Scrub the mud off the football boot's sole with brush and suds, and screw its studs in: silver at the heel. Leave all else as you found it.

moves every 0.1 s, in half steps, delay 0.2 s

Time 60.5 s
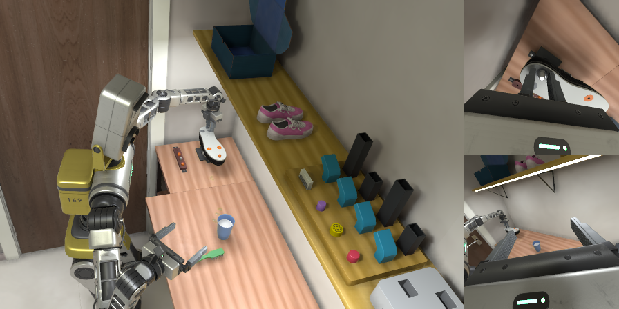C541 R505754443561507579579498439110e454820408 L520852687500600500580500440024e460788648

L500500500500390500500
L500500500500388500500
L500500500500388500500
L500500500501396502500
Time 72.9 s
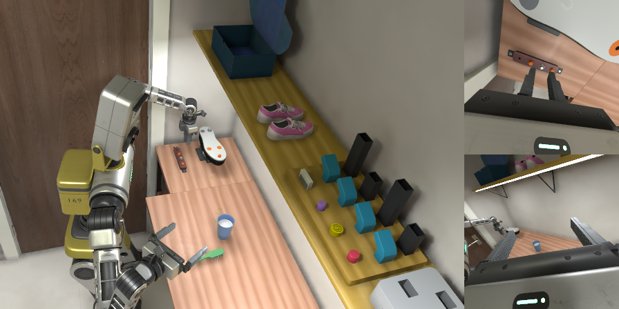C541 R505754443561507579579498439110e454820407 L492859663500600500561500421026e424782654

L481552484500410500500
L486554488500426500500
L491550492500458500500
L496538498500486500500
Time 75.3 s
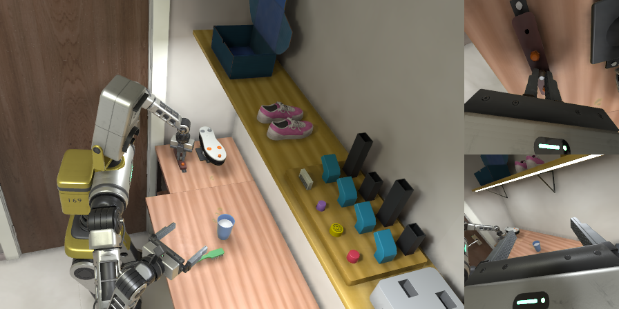C541 R505754443561507579579498439110e454820407 L487883659500600500598500481014e430786654

L500478500
L501460502500496500500
L502446503500490500500
L510432510500466500500
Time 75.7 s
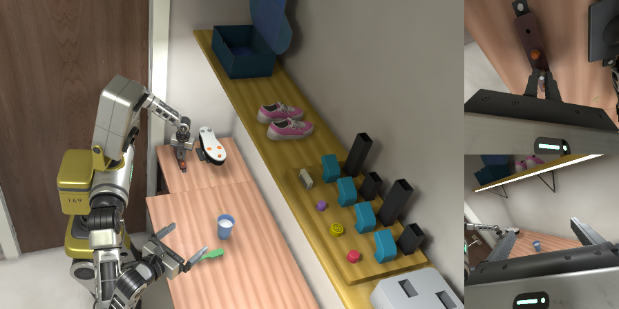C541 R505754443561507579579498439110e454820407 L488878659500600500598500482014e427784655

L519420518500438500500
L522414523500424500500
L525414526500418500500
L529414528500414500500
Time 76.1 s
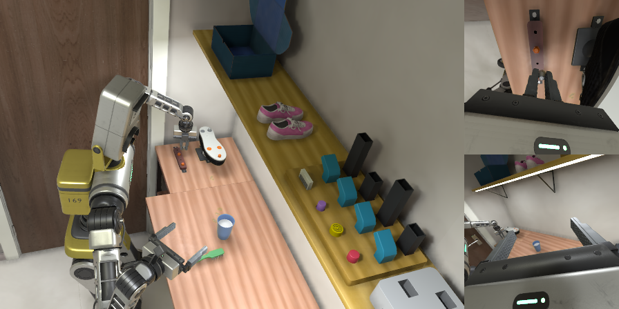C541 R505754443561507579579498439110e454820407 L491861663500600500598500522014e424781654

L532422533500412500500
L544448545500412500500
L556478558500414500500
L561496562500420500500
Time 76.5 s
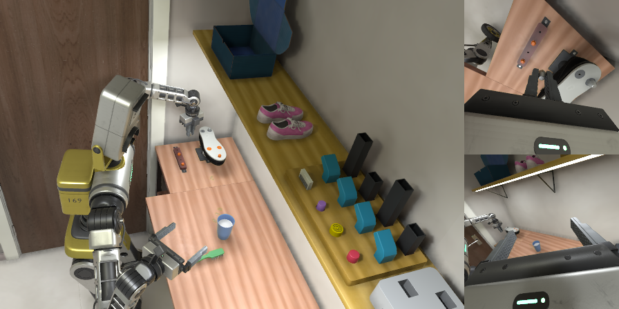C541 R505754442561507579579498439110e454820407 L498845671500600500564500577014e428782655

L555500557500430500500
L538504541503450500500e558510491
L524508525503470500500e538498494
L511506512502486499500e518500497
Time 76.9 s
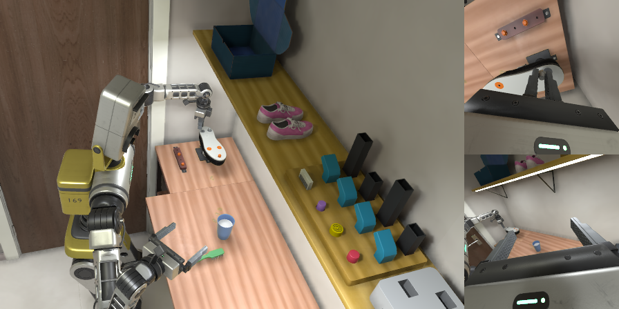C541 R505754443561507579579498439110e454820407 L510845682500600499517501599014e444786653

hold
hold
hold
L501514502
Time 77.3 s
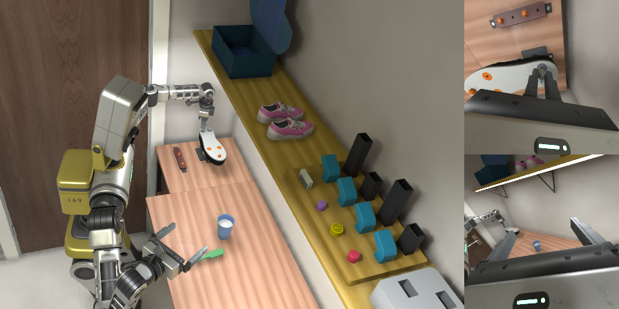C541 R505754443561507579579498439110e454820407 L511846684500600500511500599014e446786653

L501526502
L500526500
L500520500
L500514500
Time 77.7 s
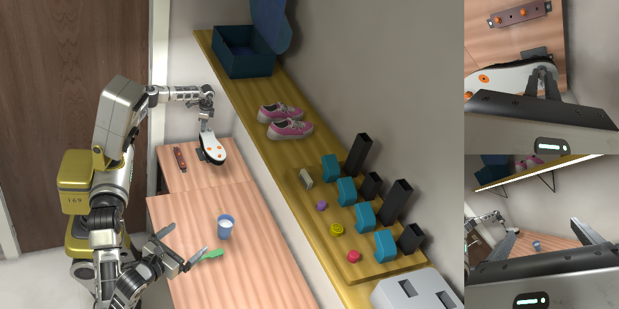C541 R505754443561507579579498439110e454820407 L511850684500600500511500599014e446787652

L500510500
L500506500
hold
hold
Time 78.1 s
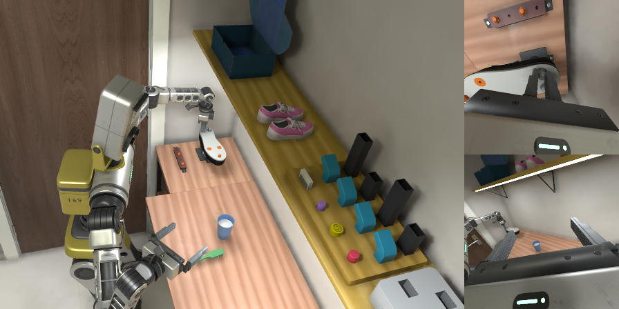C541 R505754443561507579579498439110e454820407 L511852684500600500511500599014e447788652

hold
L500502500500546500500
L500502500500592500500
L500502500501610502500
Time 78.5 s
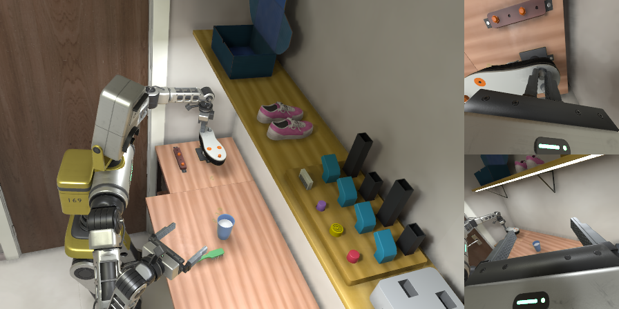C541 R505754443561507579579498439110e454820407 L511852684500600500524500597014e447788652

L500502500500612500500
L500502500500612500500
L500502500500610500500
L500502500500610500500
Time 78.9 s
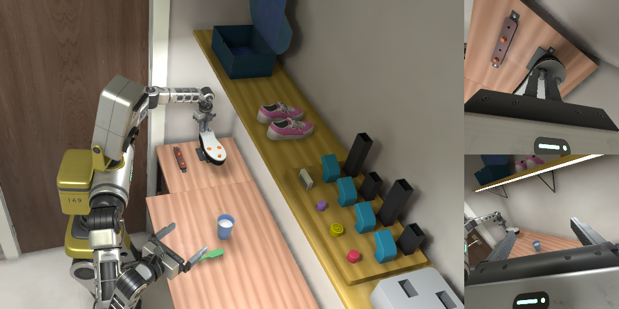C541 R505754442561507579579498439110e454820407 L511852684500600500588500547014e447788652

L501502502500612500500
L501502502500612500500
L501502502500610500500
L501502502500610500500
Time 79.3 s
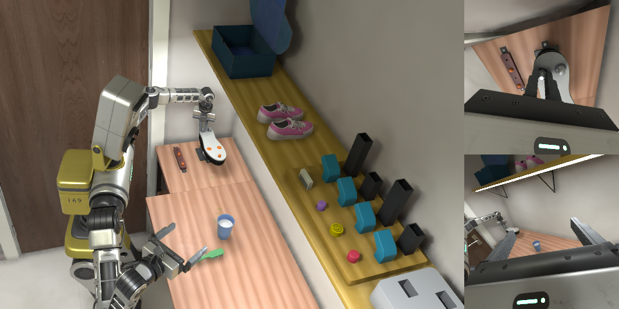C541 R505754442561507579579498439110e454820407 L511852684500600500594500466014e447789652

L501500502500612500500
L501500502500612500500e497492500
L501500502500612500500
L503500500500610500500
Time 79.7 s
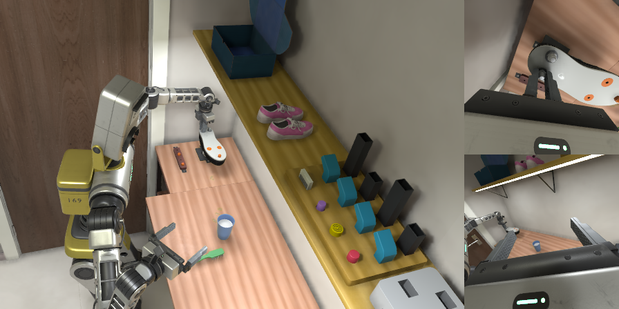C541 R505754443561507579579498439110e454820407 L511852684500600500538500407014e447788652

L503500500500610500500
L503500500500612500500
L503500500500612500500
L502500499500612500500
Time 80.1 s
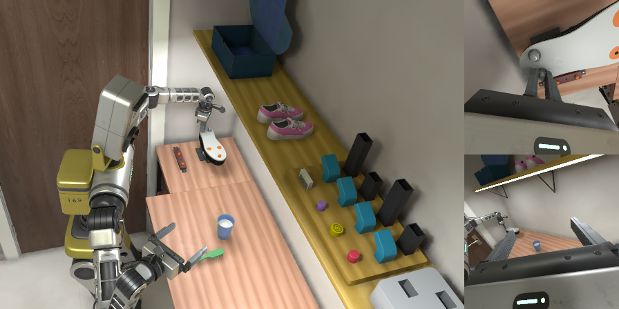C541 R505754443561507579579498439110e454820407 L511852684500600500457500410014e447788652

L502500499500610500500
L502500499500610500500
L502500499500612500500
L502500499498612501500
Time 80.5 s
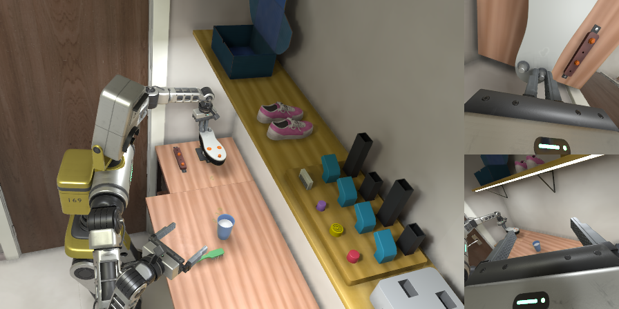C541 R505754443561507579579498439110e454820407 L511852684500600500404500472014e447788652

L502500499500606500500
L502500499500584500500
L500500500498558501510
L500500500500530500500
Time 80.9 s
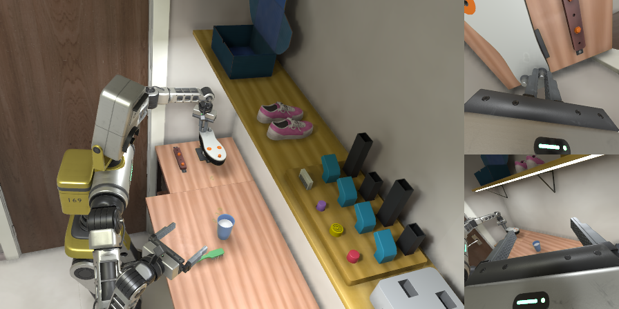C541 R505754443561507579579498439110e454820407 L511852684500600500411500545014e447788652

hold
hold
L500500500500492500500
L500500500500452500500
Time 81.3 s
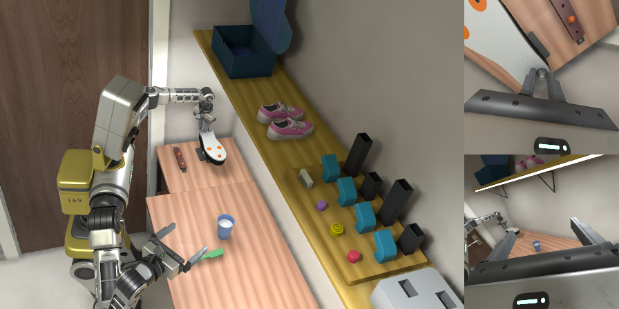C541 R505754443561507579579498439110e454820407 L511852684500600500418500557024e447789652

L500500500500412500500
L500500500500394500500e504492502
L500500500500390500500
L498498501500388500500
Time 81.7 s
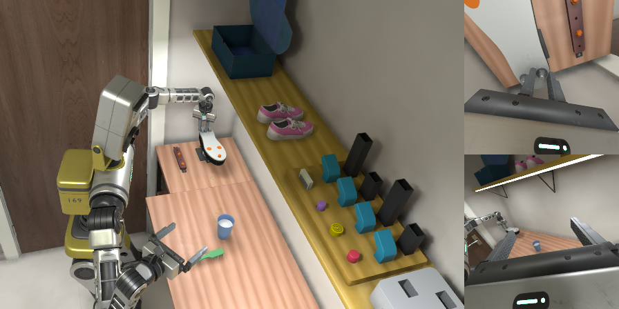C541 R505754443561507579579498438110e454820407 L511852684500600500400500506024e447788652

L497500500500388500500
L500500500500388500500
L500500500500388500500
L500500500500390500500
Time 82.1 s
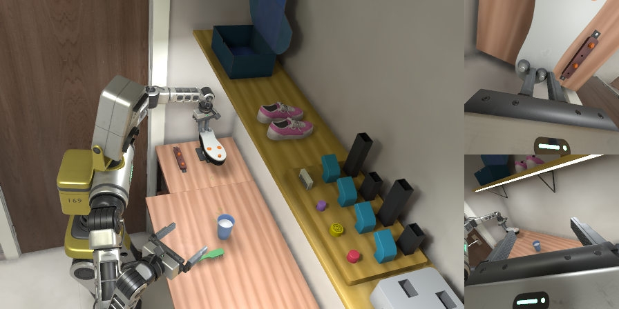C541 R505754443561507579579498439110e454820407 L511852684500600500430500429024e447788652

L500500500500390500500
L500500500500388500500
L500502500500388500500
L500500500500390500500
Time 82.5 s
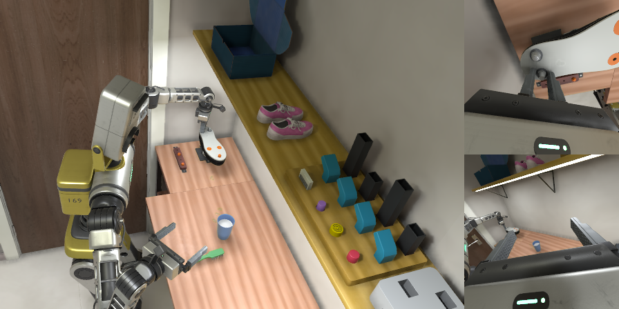C541 R505754443561507579579498439110e454820407 L511852684500600500506500400024e447788652

L500500500500390500500
L500500500500388500500
L500500500500388500500
L500500500500390500500
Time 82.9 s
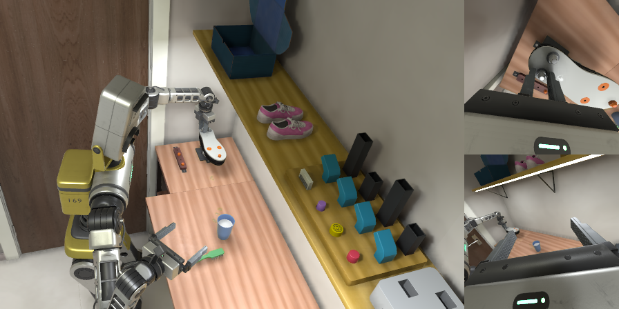C541 R505754443561507579579498439110e454820407 L511852684500600500578500437024e447788652

L500500500500390500500
L500500500500388500500e504492502
L500500500500388500500
L500500500500390500500
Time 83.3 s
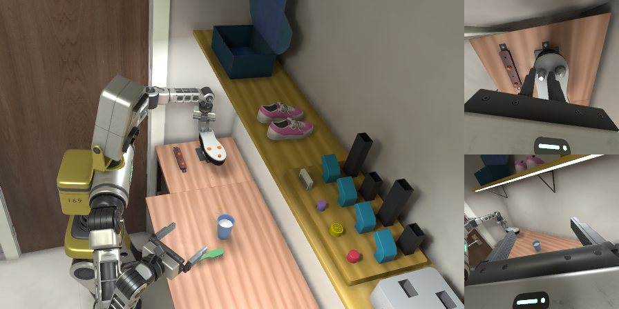C541 R505754443561507579579498439110e454820407 L511852684500600500599500516024e447788652

L500500500500390500500
L500500500500388500500
L500500500500390500500
L500500500500402500500
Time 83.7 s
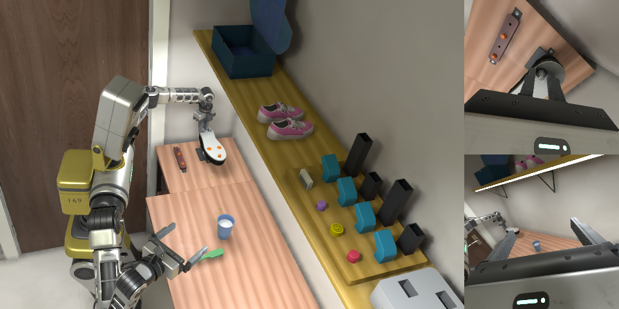C541 R505754443561507579579498439110e454820407 L511852684500600500554500584024e447788652

L500500500498420501500
L500500500498454501500
hold
hold
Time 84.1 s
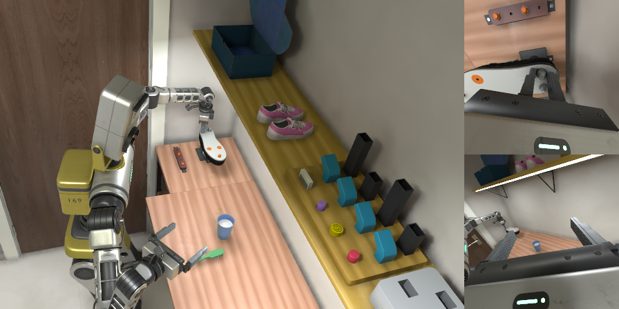C541 R505754443561507579579498439110e454820407 L511852684500600500500500600024e447788652

L500500500500500500476
hold
L500500500
hold
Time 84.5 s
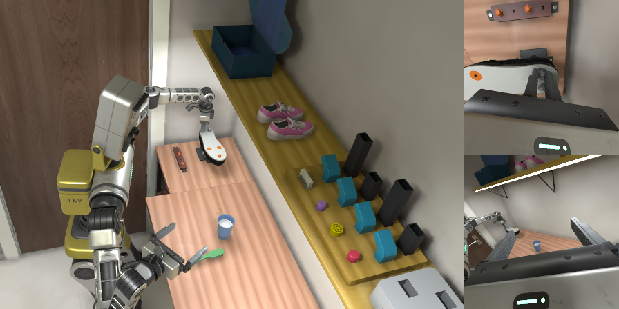C541 R505754443561507579579498439110e454820407 L511852684500600500499500600014e447788652

hold
hold
L500500500500546500500
L500500500500594500500
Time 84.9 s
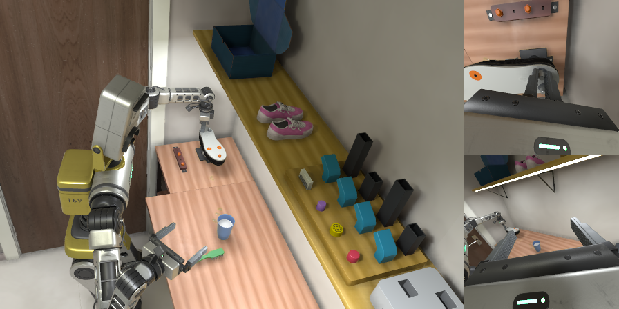C541 R505754443561507579579498439110e454820407 L511852684500600500499500600014e447788652

L500500500502610499500
L500500500502610499500
L500500500500610500500
L500500500500612500500
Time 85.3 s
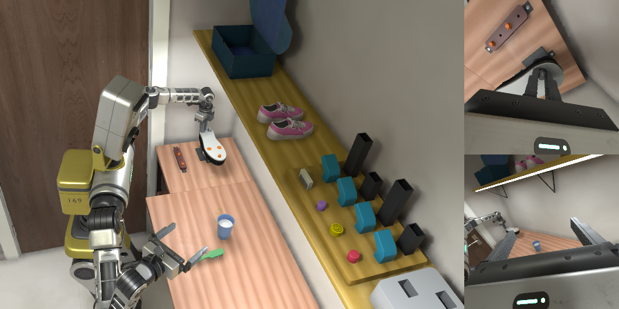C541 R505754443561507579579498439110e454820407 L511852684500600500568500574014e447788652

L500500500500612500500
L500500500500612500500
L501500502500610500500
L501500502500610500500
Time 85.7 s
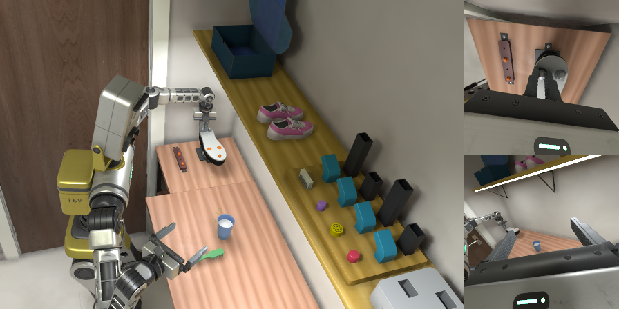C541 R505754443561507579579498439110e454820407 L511852684500600500600500498014e447789652

L501500502500612500500e500492500
L501500502500612500500
L501500502500610500500
L501500502500610500500
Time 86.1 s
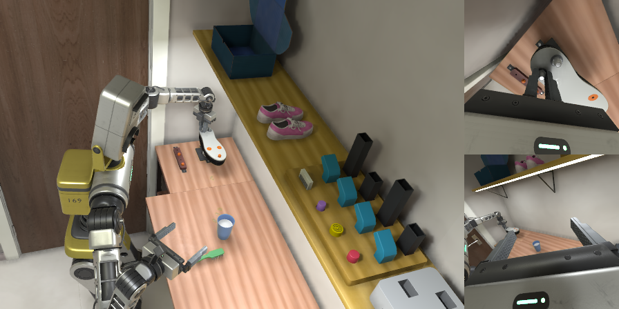C541 R505754442561507579579498439110e454820407 L511852684500600500566500425014e447788652

L501500502500612500500
L501500502500612500500
L503500500500610500500
L502500499500610500500
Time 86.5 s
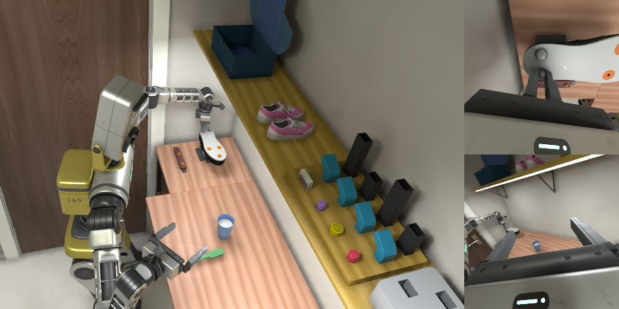C541 R505754443561507579579498439110e454820407 L511852684500600500488500401014e447788652

L502500499500612500500
L502500499500612500500
L502500499500612500500
L502500499500612500500
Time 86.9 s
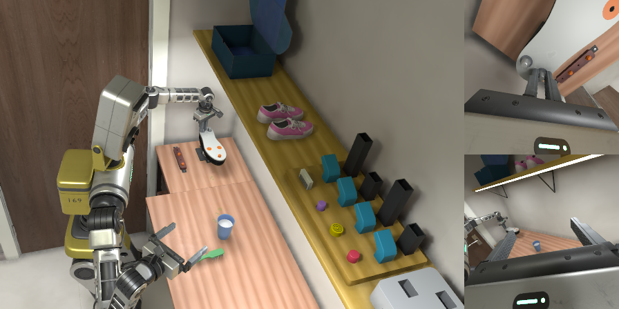C541 R505754443561507579579498439110e454820407 L511852684500600500418500442014e447788652

L502500499500610500500
L500500500500606500500
L500500500500584500500
L500500500500556500510
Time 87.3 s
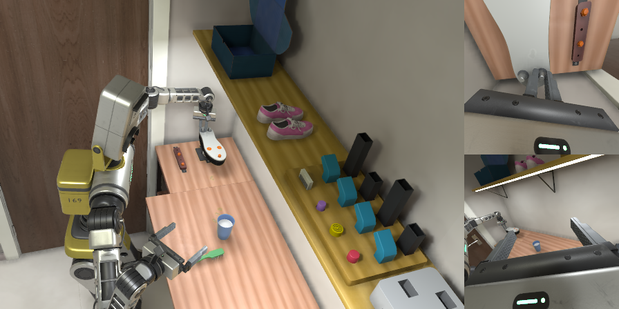C541 R505754443561507579579498439110e454820407 L511852684500600500402500521014e447789652

L500500500500530500500
hold
hold
hold
